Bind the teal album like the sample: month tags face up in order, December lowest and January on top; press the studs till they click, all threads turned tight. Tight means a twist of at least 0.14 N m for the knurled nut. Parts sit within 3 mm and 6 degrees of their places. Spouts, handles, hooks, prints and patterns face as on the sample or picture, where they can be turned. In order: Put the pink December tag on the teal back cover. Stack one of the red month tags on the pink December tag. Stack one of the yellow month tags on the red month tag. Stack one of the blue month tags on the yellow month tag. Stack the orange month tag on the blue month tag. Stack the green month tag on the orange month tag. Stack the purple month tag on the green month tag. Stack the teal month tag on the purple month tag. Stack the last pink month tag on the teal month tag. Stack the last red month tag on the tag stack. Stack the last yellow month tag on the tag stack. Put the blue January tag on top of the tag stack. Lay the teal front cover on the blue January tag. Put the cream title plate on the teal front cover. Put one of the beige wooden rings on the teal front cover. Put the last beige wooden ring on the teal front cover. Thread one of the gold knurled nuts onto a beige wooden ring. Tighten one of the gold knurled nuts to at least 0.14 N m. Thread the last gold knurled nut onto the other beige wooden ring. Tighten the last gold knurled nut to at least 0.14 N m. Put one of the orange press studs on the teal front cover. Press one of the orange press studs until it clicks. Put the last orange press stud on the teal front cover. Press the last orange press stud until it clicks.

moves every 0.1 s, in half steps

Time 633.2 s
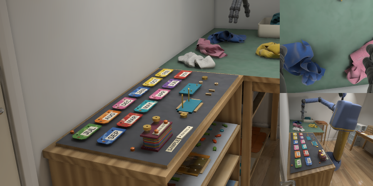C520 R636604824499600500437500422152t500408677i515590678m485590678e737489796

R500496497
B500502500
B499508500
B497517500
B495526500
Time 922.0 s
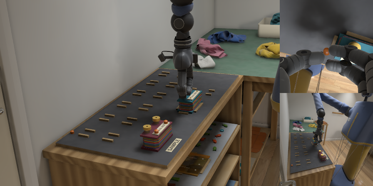C520 R534625587499600499523501597003t500486658i515513661m485509659e581479663

R571498588501526498500e603504566
R568498585501522498500e606506562
R560500574501512498500e602534561
R546504558e589546555
R529512535e552540535
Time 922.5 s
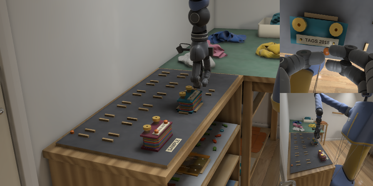C520 R550626607500600499538501592003t500486658i515513661m485509659e608484680

R512518514e514524511
R503514500
hold
hold
hold
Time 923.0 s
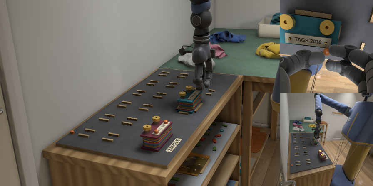C520 R552628610500600500538500592003t500486658i515513661m485509659e610487681

R493496500
R482494501
R482496501
R488500499
R496502499
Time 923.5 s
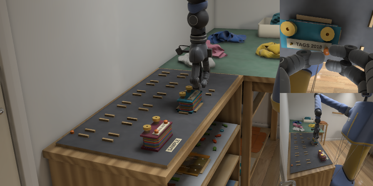C520 R549628610500600500538500593003t500486658i515513661m485509659e608487681

R498502499
R501502498
R501504496
R501504496
R500504497
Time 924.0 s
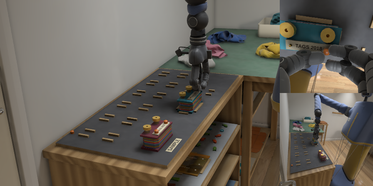C520 R549630610500600500538500593003t500486658i515513661m485509659e607488681

hold
hold
hold
Rt500502500i500495497
hold
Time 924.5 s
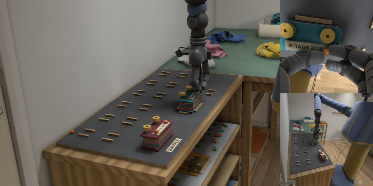C520 R549630610500600500538500592003t500486658i515513660m485509659e607489681

hold
R499498494
hold
hold
hold
R501496498i500496498
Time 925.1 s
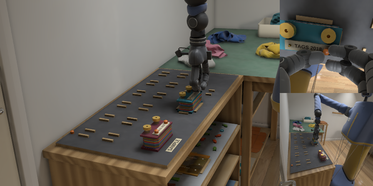C520 R549630610500600500538500593003t500486659i515513660m485509659e607489681

Rt500501499i500498499
Rt500499500i500501500m500501500
Rt500498500i500502500m500502500
Rt500496500i500504500m500504500
Rt500494499i500507500m500509500
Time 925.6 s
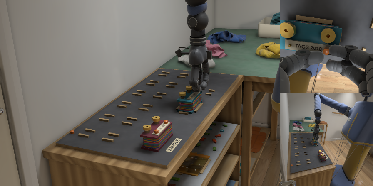C520 R549630610500600500538500593007t500484659i515514660m485511659e607489681

Ri500505500
Rm500506501
Rt500499500
hold
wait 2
R500496497
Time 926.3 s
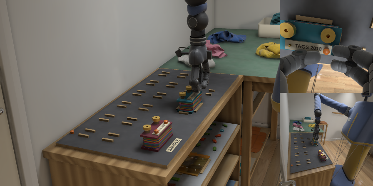C520 R549630610500600500538500592018t500479659i515519660m485519660e607489681

R501492498
R500486500
R501486511503500500500
R503492525
R503500525504500498500
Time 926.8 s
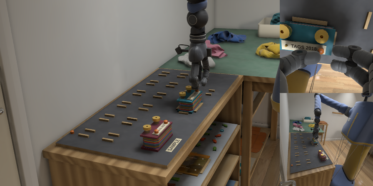C520 R549628614500600501538499592018t500479659i515519660m485519660e610487681

R502504517
R501506506
R500510500
R501512498
R501514498
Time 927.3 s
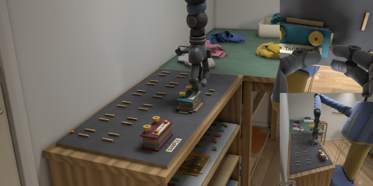C520 R549630615501600501538498593017t500480656i515519660m485519660e610488682

R500516500
R500518500t500498504
R502522501e492514501
R502526501t500496507e492512501
Rt500494508e490516500
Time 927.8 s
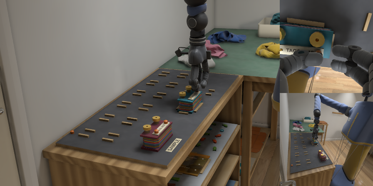C520 R549631615500600501538500593014t500483653i515519660m485519660e610489682

Rt500493509
R503520502t500492510
Rt500491511
Rt500491512
Rt500490512
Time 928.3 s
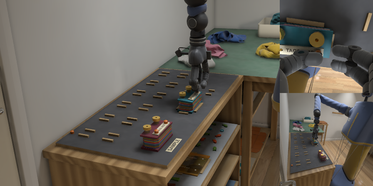C520 R549631615500600500538500593014t500483654i515519660m485519660e610490682

Rt500489513
Rt500488513
Rt500487513
Rt500486513
Rt500485513
R503524500504502498500t500484513
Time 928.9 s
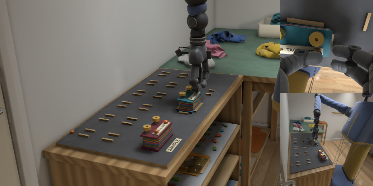C520 R549631615500600500538500593015t500482657i515519660m485519660e611489683

Rt500483513
Rt500483513
Rt500482513
R501526498
hold
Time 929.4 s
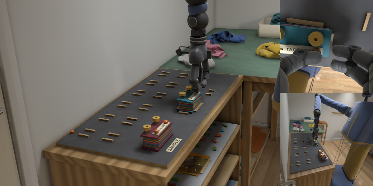C520 R549631615499600500538500592016t500481658i515519660m485519660e612489683

Rt500482512
Rt500481512
hold
hold
Rt500481511
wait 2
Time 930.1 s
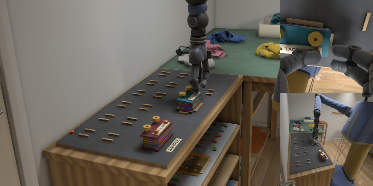C520 R549631616499600500538501592018t500479658i515519660m485519660e612489683

Rt500482511
hold
Rt500483510
hold
Rt500484510
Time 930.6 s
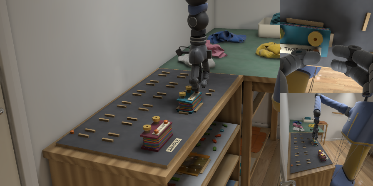C520 R549631616499600500538501592019t500478657i515519660m485519660e612490683

hold
hold
Rt500485510
hold
Rt500486510
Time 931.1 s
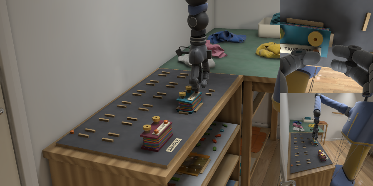C520 R549631615499600500538501592019t500478657i515519660m485519660e612490683

Rt500486511
Rt500487511
hold
hold
R501514498t500487511
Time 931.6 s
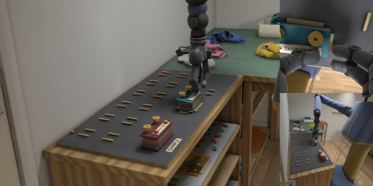C520 R549631615499600500538501592019t500478657i515519660m485519660e612490683

R501504498
R500496497
R501488496t500489509
R498480493
R495476491t500494504
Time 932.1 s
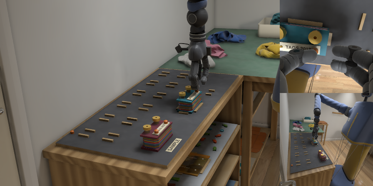C520 R549627616500600501538499592028t500469667i515519660m485519660e612487682

R478476483t500498500e475482486
R458480475501502498500t500508494e457486480
R433488466501510498500t500510493e433492469
R413496459500524497500t500508494e420508466
R401498452497546498500e418518465
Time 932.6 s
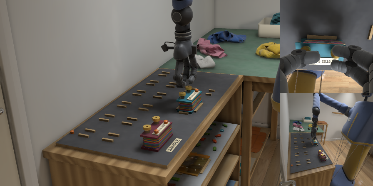C520 R533624608502600501549498587019t500478660i515519660m485519660e598484675

R400500453497566498500e421526465
R401500452497578498500t500501499e429534468
R403500453497582498500e435540470
R404504454494586498500e444548475
R404510454493590500500e452556481
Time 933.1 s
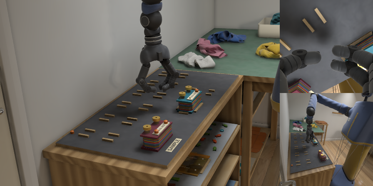C520 R507625597504600494595498533018t500479658i515519660m485519660e579492666

R406512455494590501500e455558480
R409514455494590501500e456560479
R410514453495590504500e460560480
R410514456495590506500
R412516457495590506500
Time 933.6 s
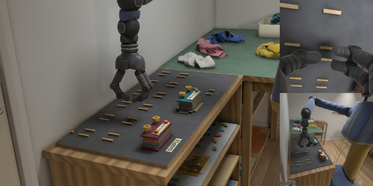C520 R483629585496599488589498454018t500479658i515519660m485519660e567506660

R410516456495590506500
R408516452497590508500
R407514451498590509500e446546449
R404514451500588507500
R404514451501584508500
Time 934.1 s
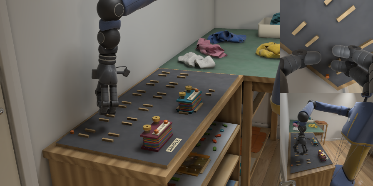C520 R458633574483598494528498404018t500479658i515519660m485519660e554519648

R404514451501578508500
R407516451503570510500
R411514455502548507500
R420512459502524504500
R444508472
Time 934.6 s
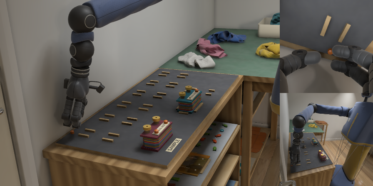C520 R435637563479598502484499401018t500479658i515519660m485519660e538528626

R465504483e476500459
R484498495e491496483
R495496496
hold
R502496501502500501500
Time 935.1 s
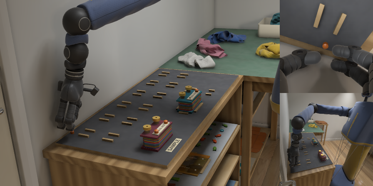C520 R432637561478598503485499401018t500479658i515519660m485519660e535528621

R500500500t500502500i500498500m500498500
R500510500
R497520500t500502500
R499526502t500501499i500499499
R501526498t500499500i500499500
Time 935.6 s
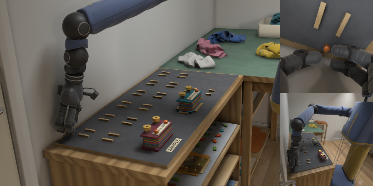C520 R431642562478598503485500401014t500481658i515517660m485517660e535530620

R502516497t500500501
hold
Rt500501500
hold
Rt500504500i500496500m500496500
Rt500505500i500495500m500495500
Ri500495500m500495500
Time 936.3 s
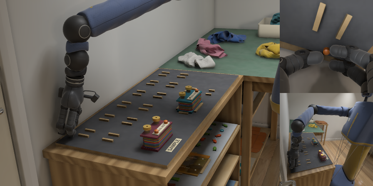C520 R431643562478597503485500401008t500484659i515514660m485514660e535531620

Rt500504500i500495500m500495500
Rt500499500i500499500m500495500
Ri500500499m500495500
Rt500502498i500498498m500500499
Rt500504498i500496499m500500499
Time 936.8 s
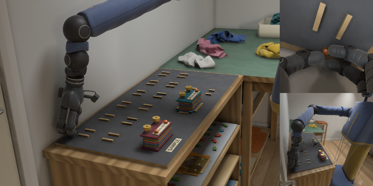C520 R431643562478597503485500401003t500485659i515512660m485508660e535531620

Ri500496499
hold
hold
hold
hold
hold
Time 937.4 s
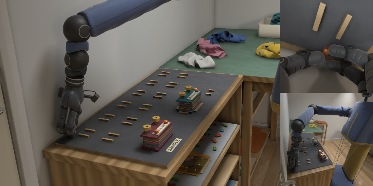C520 R431643562478597503485500401003t500485659i515513661m485509659e535531620

R501494498
R501484498
R506474499
R525470504
R547472511
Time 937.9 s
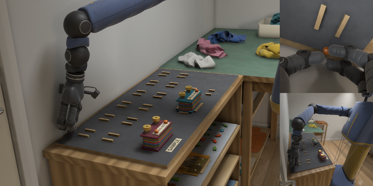C520 R432640562478597503485500401003t500486659i515513661m485509659e536529622

R573476520500494500500
R592478525500484500500
R602480528500464500500e562476590
R603482526500442500500
R604482529500428497500
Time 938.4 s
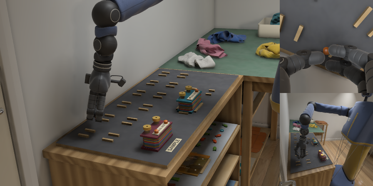C520 R456634568476597499509501400003t500486659i515513661m485509659e550523643

R605484528500422497500i500495497
R602482528498416499500
R603484526498414499500e576468571
R602484528500412497500e569464558
R600482527500410497500e563464549
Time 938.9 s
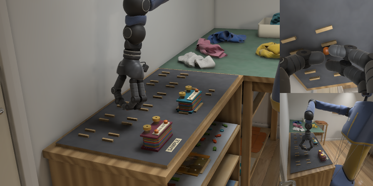C520 R483630576483597484573502432003t500486659i515513661m485509659e569515663

R602484525498410496500e560468544
R600480527497410498500e556462538
R602482525500412497500e546458528
R602484525500414497500e540458520
R602488525500418497500
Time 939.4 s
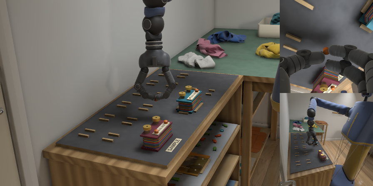C520 R510626583500597478600501504003t500486659i515513661m485509659e583504672

R603490526500422497500
R602494525500434497500
R600496524500448497500
R587498521500468497500e546484523
R571500516e544490521
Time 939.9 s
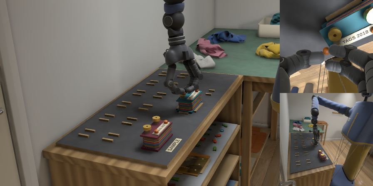C520 R536625590511597480585501552003t500486659i515513661m485509659e595498677

R544506509
R520512503
R506510499
hold
hold
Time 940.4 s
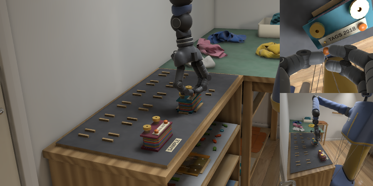C520 R542627591513597480585500553003t500486659i515513661m485509659e598498679

hold
R493498502
R487500507
R487502507t500502499i500494496
R491502505
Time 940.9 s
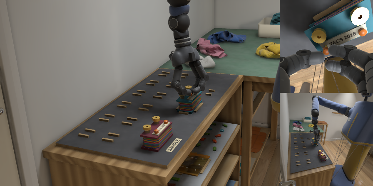C520 R540628593513597480585500553003t500486659i515513661m485509659e598499679

R497502500
R501502498
R501502498
R500504497
R500506497
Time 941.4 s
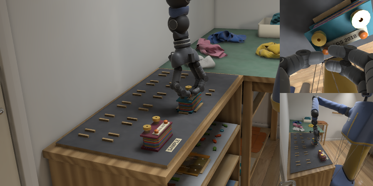C520 R539629593513597480585500553003t500485660i515512660m485509659e598499679

R500504497
hold
hold
Ri500497499
Rt500501500i500499500
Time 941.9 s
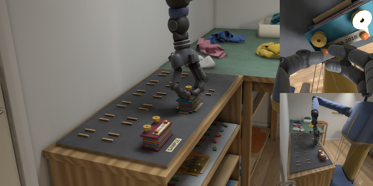C520 R539630593513597480585500553003t500485660i515512660m485509659e598500679

Rt500499500i500501500m500501500
Rt500497500i500502500m500503500
Rt500496500i500504500m500504500
Rt500494499i500507500m500509500
Rt500496499
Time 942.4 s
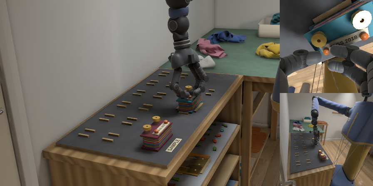C520 R539630593513597480585500553014t500480659i515517660m485515659e598500679

Rm500506501
hold
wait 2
Rt500501500
R502496497502500501500
R504492501505500504500
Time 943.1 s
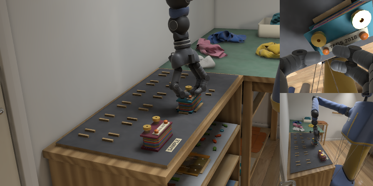C520 R540630593512597481585500553018t500479659i515519660m485519660e598500679

R508486503509500505500
R512488507520500510500
R514494508528498516500
R514500511525498514500
R511504509517500508500
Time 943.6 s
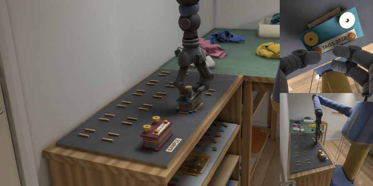C520 R542628597502600498584499554018t500479659i515519660m485519660e596495677

R506510505509500505500
R503512500504500501500
R501512498
R501514498e496508499
R501516498t500498503
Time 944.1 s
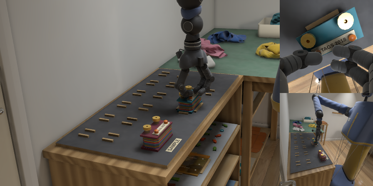C520 R543630597501600500584499554015t500482655i515519660m485519660e594495676

R503520500t500497504
R503522500t500495505
R504524501t500494507
R503522500t500494508
Rt500493509
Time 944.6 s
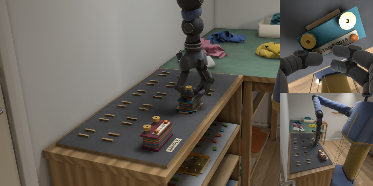C520 R542632597500600500584500554014t500483653i515519660m485519660e594497677

Rt500492510
Rt500490511
Rt500489512
R504516501t500488512
R504508501t500487513
R503498500t500487513
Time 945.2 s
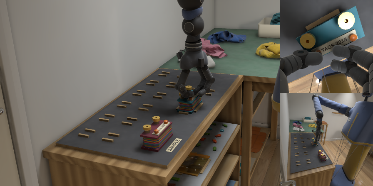C520 R543631597500600500584500554015t500481656i515519660m485519660e595496677

R501490498t500487512
R500486497t500487510
R498484496t500489507
R498480496t500492504
R499468494t500495501
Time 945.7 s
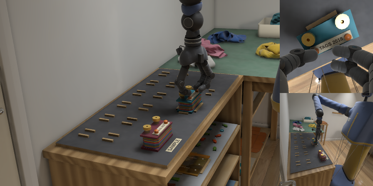C520 R543627598501600501584499554026t500470667i515519660m485519660e595493676

R501460496t500503496e510470497
R501464496t500508493e510470497
R501478496t500508493e509484502
R500488497
R498496499t500503498
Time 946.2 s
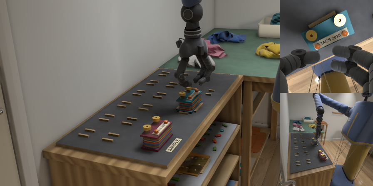C520 R543620597501600501584498554019t500478659i515519660m485519660e597487675

hold
hold
R502486497t500494500i500506500m500507500
R502470497t500485501i500515500m500515500
R500446497t500483506i500522512m500522512
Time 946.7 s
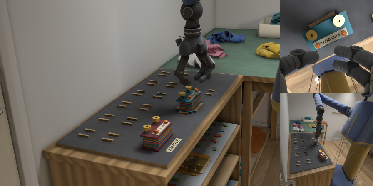C520 R543618597502600501584498554030t500473659i515525660m485525660e598485675

R500426497t500478516i500521516m500521516
R500414497t500477515i500525514m500525514e534442496
R500416497t500475509i500526507m500526507e535442494
R500436497t500474503i500523503m500524503
R500460497t500470500i500526501m500528500
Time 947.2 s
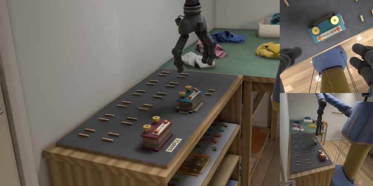C520 R543599597501600501584499554107t500435677i515565678m485565678e605472674

R498480499t500476500i500521501m500522500
Rt500485500m500514500
R500498497i500510500m500509500
Rt500495500
Rt500497500
